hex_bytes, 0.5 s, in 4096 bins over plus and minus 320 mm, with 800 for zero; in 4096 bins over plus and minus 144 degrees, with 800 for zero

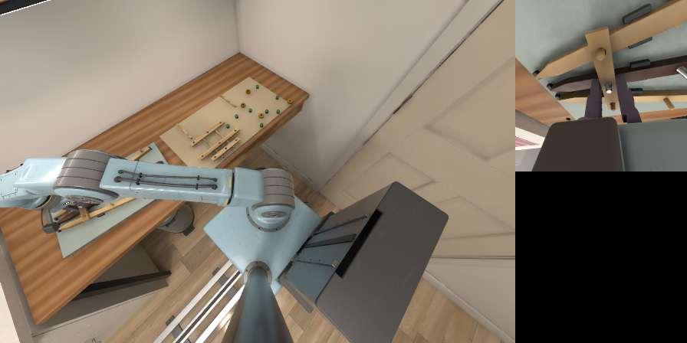R -662 624 155, 0 100 1, 78 0 62, 19. Base. Camera 1546, 0 90 44, 100 0 0

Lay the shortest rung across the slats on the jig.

800800805800800800863800800800
